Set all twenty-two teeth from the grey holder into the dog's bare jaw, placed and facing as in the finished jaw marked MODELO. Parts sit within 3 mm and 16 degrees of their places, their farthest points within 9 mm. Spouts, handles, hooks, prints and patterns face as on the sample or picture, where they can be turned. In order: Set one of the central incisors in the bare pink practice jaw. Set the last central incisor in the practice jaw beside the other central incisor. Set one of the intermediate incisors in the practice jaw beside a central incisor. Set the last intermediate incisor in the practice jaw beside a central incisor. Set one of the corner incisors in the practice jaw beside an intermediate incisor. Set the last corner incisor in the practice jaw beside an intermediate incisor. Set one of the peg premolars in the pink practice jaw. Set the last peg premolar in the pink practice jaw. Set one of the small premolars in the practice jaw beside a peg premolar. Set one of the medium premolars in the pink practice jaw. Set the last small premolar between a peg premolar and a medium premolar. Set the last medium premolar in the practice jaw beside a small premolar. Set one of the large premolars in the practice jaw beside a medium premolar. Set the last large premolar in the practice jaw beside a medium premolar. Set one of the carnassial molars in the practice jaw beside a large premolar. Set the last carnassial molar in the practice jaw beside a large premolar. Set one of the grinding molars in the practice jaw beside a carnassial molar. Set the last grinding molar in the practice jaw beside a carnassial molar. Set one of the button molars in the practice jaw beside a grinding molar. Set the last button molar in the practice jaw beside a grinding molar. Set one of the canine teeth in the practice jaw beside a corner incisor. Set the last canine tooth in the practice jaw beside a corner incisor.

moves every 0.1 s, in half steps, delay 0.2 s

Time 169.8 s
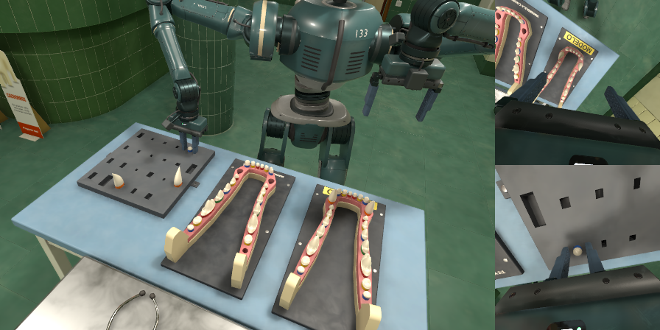C540 R463668466499600501407499537026e439566519 L588591408500600499600500492110e658552432

hold
hold
R500498500
R500486500
R501472498
R502454494
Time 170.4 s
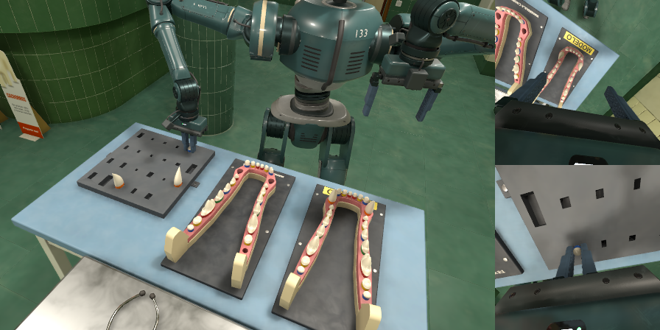C540 R463667466499600501407499536014e439566520 L588591408500600499600500492110e658552432

R506444484
R519444458
R531452431500498500500
R540460412500496500500
R542470407500496500500
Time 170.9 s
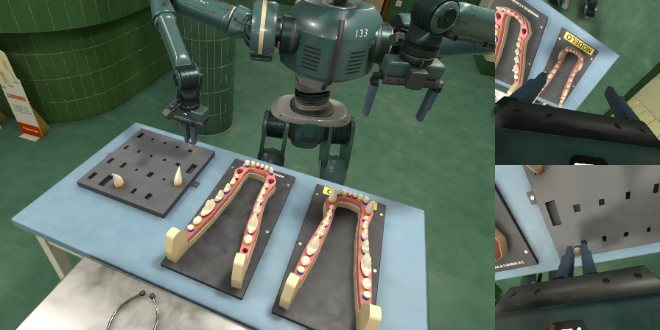C540 R466655460499600501407499536014e440563521 L588591409500600499600500492110e658552432

R544478405
R544482405500496500500
R545484404
R545488404499496502500e533580390
R546492402499496502500e543564391
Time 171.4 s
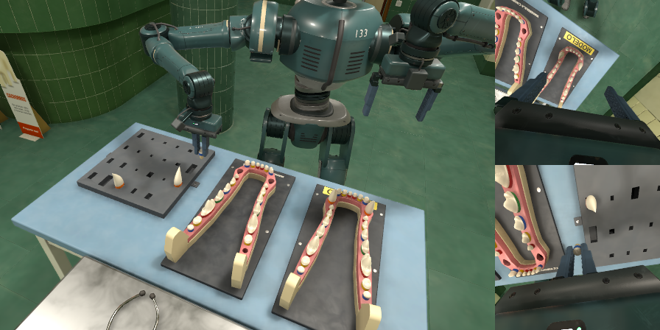C540 R477648435499600501405499533014e437591501 L588591408500600499600500492110e658552432

R546492402499496502500e550548395
R545496404500496500500e554530399
R545498404500496500500e551504406
R545498404498496499500e554494412
R543500402497496500500
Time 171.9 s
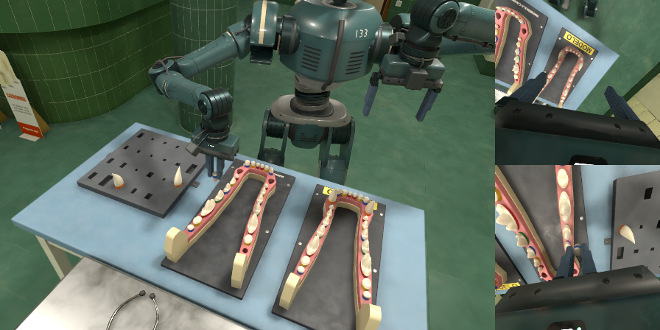C540 R489645409499600502404498529014e449607472 L588591408500600499600500492110e658552432

R545506404497496500500
R545508404499496502500
R545512401500496500500
R542518404498496499500
R537528415497496500500
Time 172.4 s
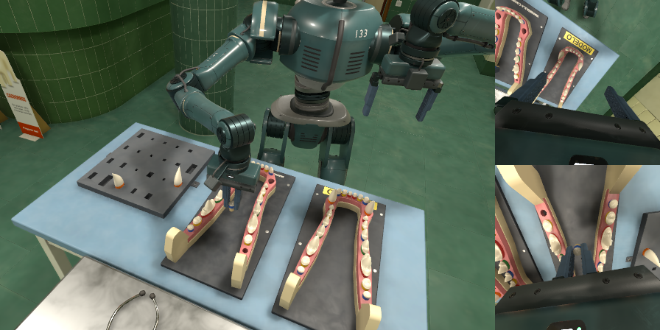C540 R502646383498600502403497526014e466606450 L588591408500600499600500492110e658552432

R531534429
R518534455497498500500
R509530478
R498520493
hold
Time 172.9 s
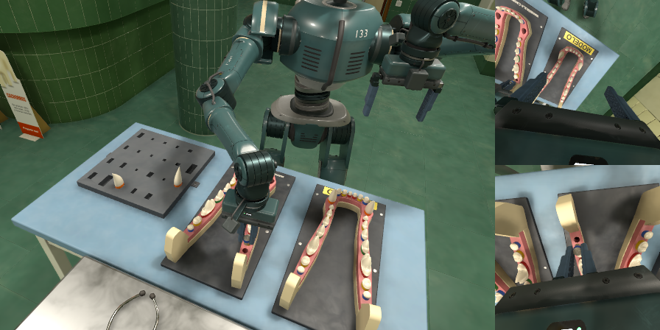C540 R510652365498600502403498523014e487602436 L588591408500600499600500492110e658552432

hold
hold
R500510500
R500520500
R500530500
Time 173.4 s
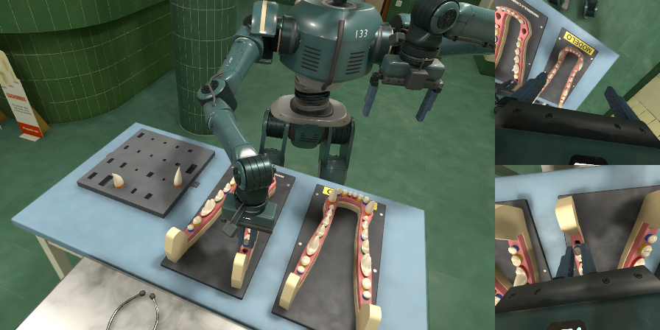C540 R510655365498600501403498523014e488603436 L588591408500600499600500492110e658552432

R501532498
R500524500
hold
hold
hold
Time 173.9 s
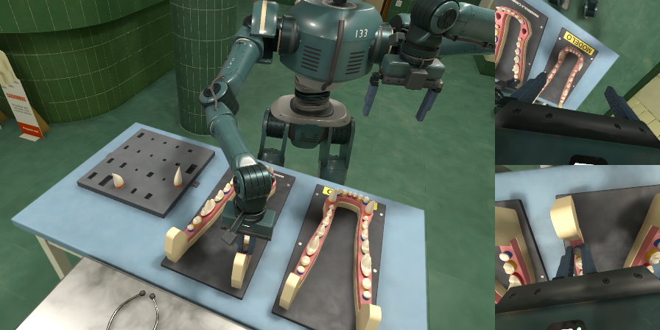C540 R510660364498600501403498523014e489605436 L588591408500600499600500492110e658552432

R500508500
R500510500
R500512500
R500510500
R500506500
R500502500500500500520
hold
R500500500
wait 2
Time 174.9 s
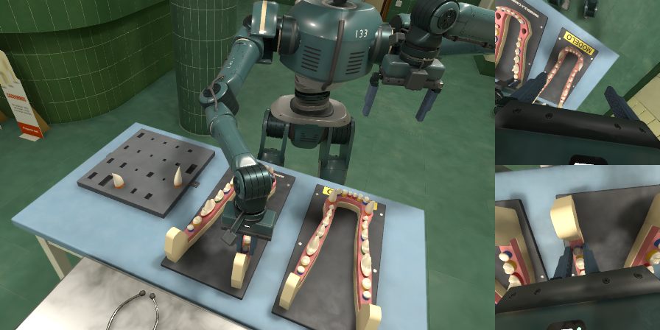C540 R510660364498600501403498523029e489605436 L588591408500600499600500492110e658552432

hold
R499498502
R497486503
R495474509
R478460528500502500500
